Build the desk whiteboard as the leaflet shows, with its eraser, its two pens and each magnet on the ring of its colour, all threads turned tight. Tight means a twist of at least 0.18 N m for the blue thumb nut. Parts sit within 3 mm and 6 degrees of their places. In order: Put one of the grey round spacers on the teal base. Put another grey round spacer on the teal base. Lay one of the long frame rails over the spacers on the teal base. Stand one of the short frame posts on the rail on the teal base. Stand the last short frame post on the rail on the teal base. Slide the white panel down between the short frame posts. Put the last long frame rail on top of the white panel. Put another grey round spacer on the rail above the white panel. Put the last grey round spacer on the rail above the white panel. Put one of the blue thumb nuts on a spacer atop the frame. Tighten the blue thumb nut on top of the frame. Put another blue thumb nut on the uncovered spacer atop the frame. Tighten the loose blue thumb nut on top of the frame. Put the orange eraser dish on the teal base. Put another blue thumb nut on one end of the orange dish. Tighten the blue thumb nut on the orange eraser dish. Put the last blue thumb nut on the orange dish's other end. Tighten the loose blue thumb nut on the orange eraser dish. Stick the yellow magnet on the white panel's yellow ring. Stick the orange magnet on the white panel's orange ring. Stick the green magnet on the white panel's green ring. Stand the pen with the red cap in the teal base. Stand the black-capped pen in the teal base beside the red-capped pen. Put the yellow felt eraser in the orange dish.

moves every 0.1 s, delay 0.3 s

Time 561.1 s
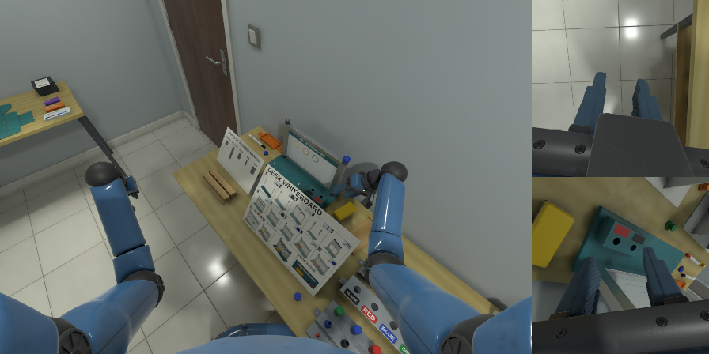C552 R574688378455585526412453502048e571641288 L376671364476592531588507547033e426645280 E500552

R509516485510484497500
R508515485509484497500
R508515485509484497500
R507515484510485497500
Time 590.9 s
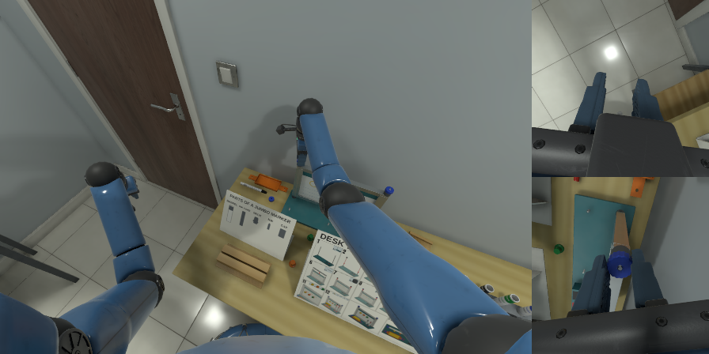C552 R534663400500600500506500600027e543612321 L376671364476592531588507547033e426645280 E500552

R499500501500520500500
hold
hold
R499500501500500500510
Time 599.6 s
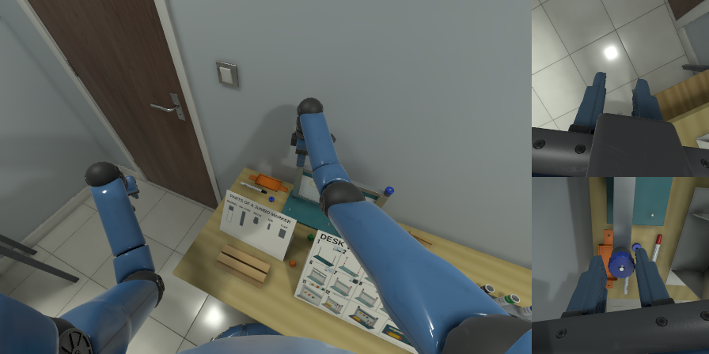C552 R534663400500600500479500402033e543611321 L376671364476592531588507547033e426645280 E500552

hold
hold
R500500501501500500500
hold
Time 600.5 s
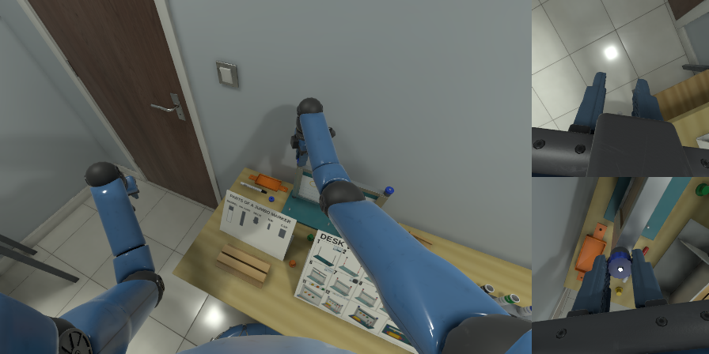C552 R534663400500600499518499402026e543611321 L376671364476592531588507547033e426645280 E500552

R500500501500556499500
R500500501500556499500
R500500501500556499500
R500500501500555499500
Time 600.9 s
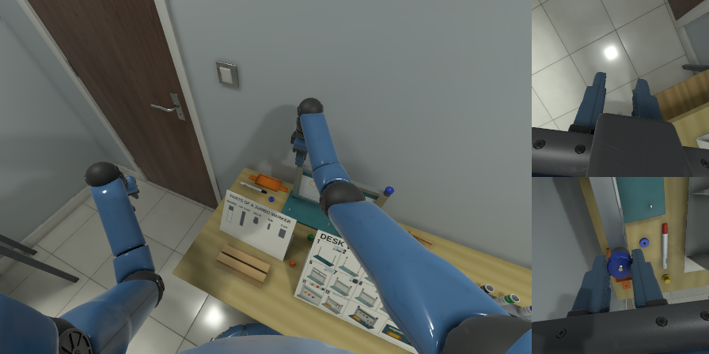C552 R533663400499600500445499416026e543611321 L376671364476592531588507547033e426645280 E500552

R500500501500555499500
R500500501500556499500
R501500501500556499500
R501500501500556499500
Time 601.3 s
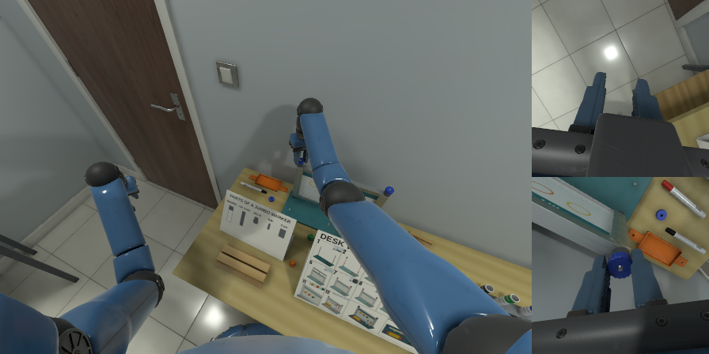C552 R533663400499600499403499474026e543611321 L376671364476592531588507547033e426645280 E500552

R501500501500556499500
R501499501500556499500
R501499501500543499500
R501499501500521499500
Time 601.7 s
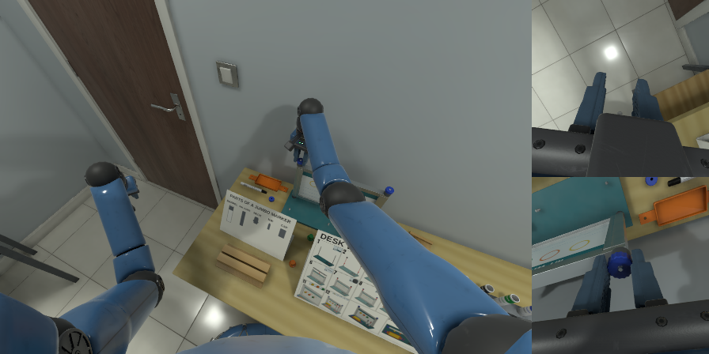C552 R534663400499600500423499563026e544612321 L377671364476592531588507547033e426645280 E500552

hold
hold
R501499501500508500500
R501499501500516500500
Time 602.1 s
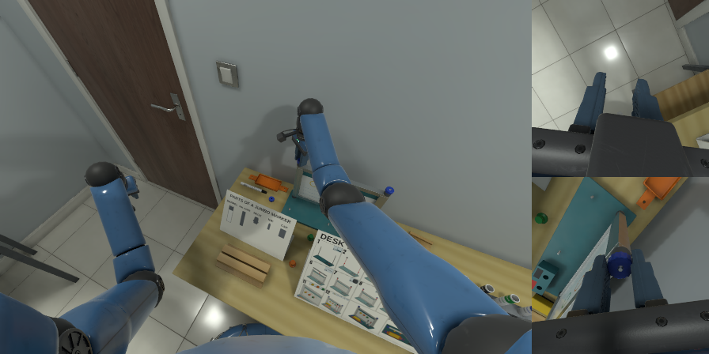C552 R533663400499600500462500592026e544612321 L377671364476592531588507547033e426645280 E500552

R501499501500519500500
R501499501499519499500
R501499501499519499500
R501499501500518500500
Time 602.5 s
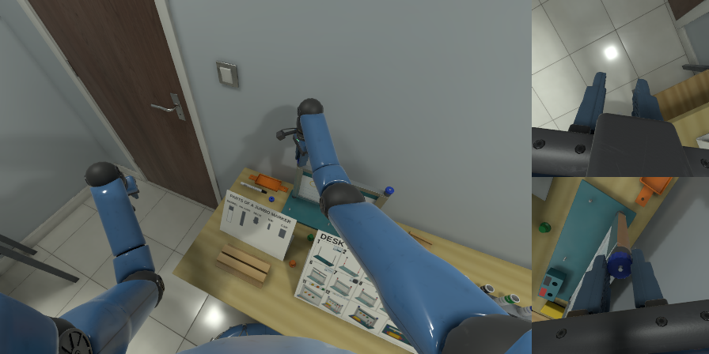C552 R534663400499600500476500597026e544612321 L377671364476592531588507547033e426645280 E500552

R501499501500514500500
R501499501500510500500
R501499501500508500500
R501499501500508500500
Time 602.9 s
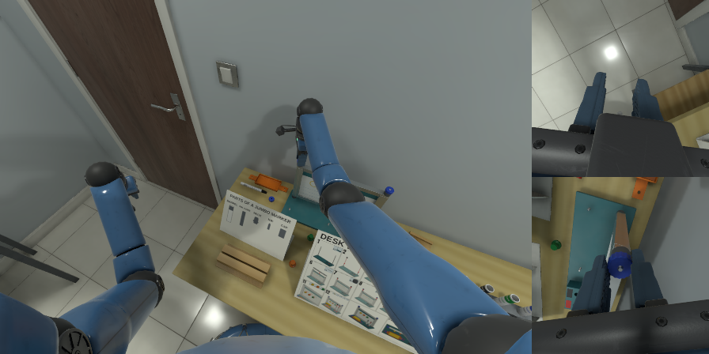C552 R534663400500600500501500600026e543612321 L377671364476592531588507547033e426645280 E500552

R501499501500508500500
R501499501500507500500
R501499501500507500500
R501499501500508500500
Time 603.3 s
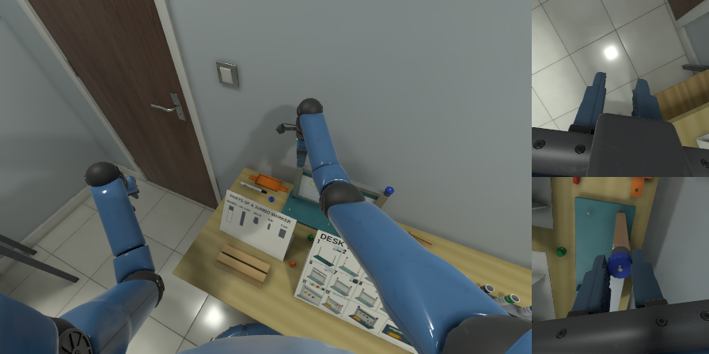C552 R533663400500600500512500599026e543612321 L377671364476592531588507547033e426645280 E500552

R501499501500508500500
R500500500500500500500
hold
hold
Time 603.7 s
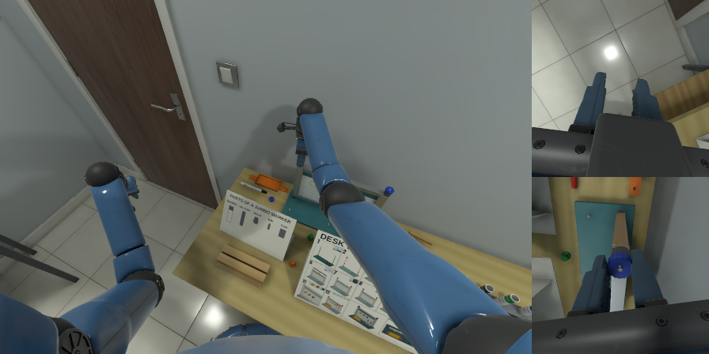C552 R533663400500600500520500598026e543612321 L377671364476592531588507547033e426645280 E500552

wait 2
R501500500500501500500
R501500500500508500500
R501500500500517500500
R501500500500522500500
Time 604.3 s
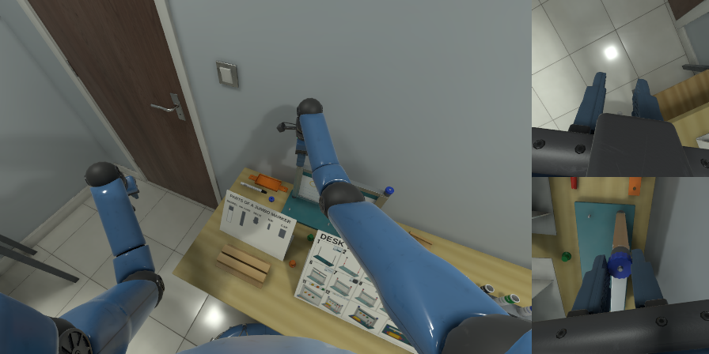C552 R533663400500600500520500598026e543612321 L377671364476592531588507547033e426645280 E500552

R501500500500521500500
R501500500500514500500
hold
hold
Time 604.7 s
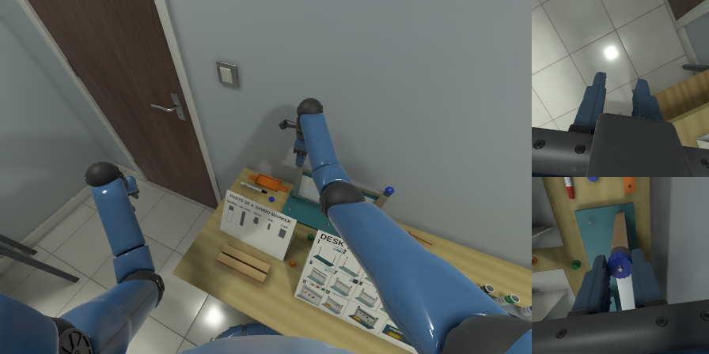C552 R534663400500600500541500591026e543612321 L377671364476592531588507547033e426645280 E500552

R500500501500502500510
R500500501500502500506
hold
hold
hold
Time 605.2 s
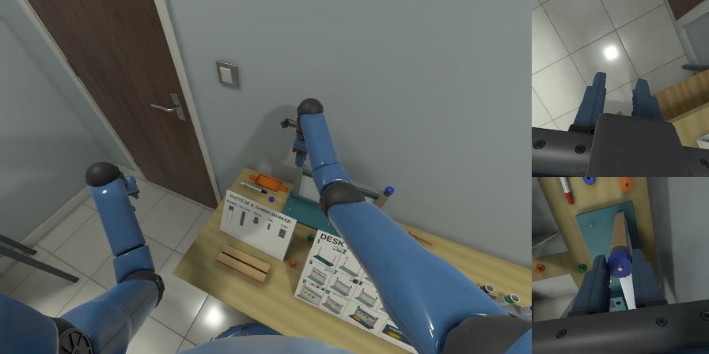C552 R534663400500600500547500588027e544612321 L377671364476592531588507547033e426645280 E500552

hold
R500499499
hold
hold
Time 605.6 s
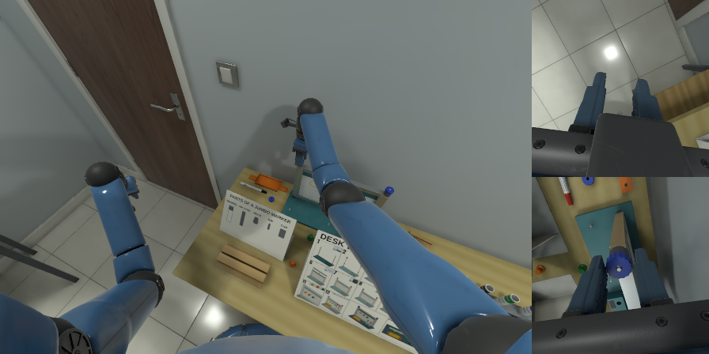C552 R534663400500600500549500587033e543611321 L376671364476592531588507547033e426645280 E500552

hold
hold
R500486500500499500500 L504500496499505500500
R500472501500498499500 L509499491497510500500
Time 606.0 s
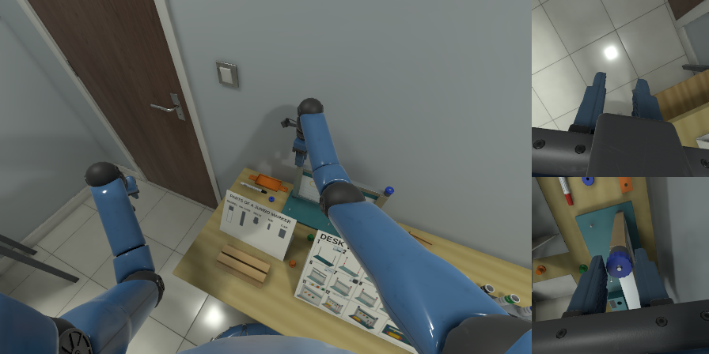C552 R534663400500600500549500587033e543612321 L376671364476592531588507547033e426645280 E500552

R499468500501498500500 L514499488496513500500
R499471498501498500500 L516499488496516500500
R500480497503499501500 L517499488496518500500
R501490495506500503500 L518500487496518499500
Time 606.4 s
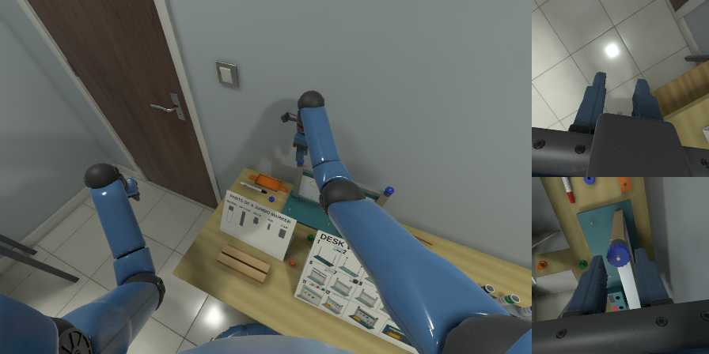C552 R534656400500600500547500588033e543610321 L379671362479593530592509538033e426646279 E500552

R502499494509501505500 L518500487496517499500
R503502494511502507500 L518499486496517500500
R503500493513503508500 L518499486496517500500
R502496492514503508500 L516499487497516500500
